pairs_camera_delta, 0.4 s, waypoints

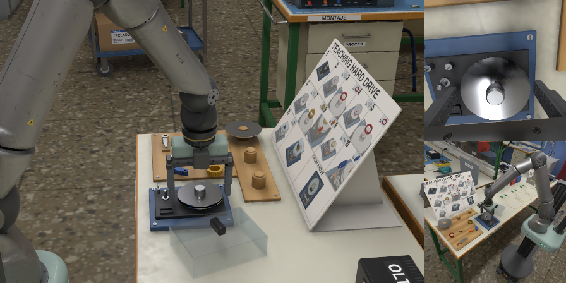R -26 103 1266, 0 89 46, 99 -5 10, 105. Camera 712, 0 -89 -46

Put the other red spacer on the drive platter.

position x=+0 y=-24 z=-5 rotation rx=+0.0 ry=-0.1 rz=+0.0 grip=-40
